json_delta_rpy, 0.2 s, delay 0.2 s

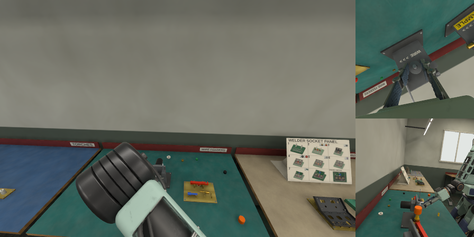R 477 388 112, 80 26 -54, -13 96 26, 38. Base. Camera 10 153 769, 88 18 -44, 20 -98 0

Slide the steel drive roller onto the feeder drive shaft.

{"arm": {"grip": 0.38}}
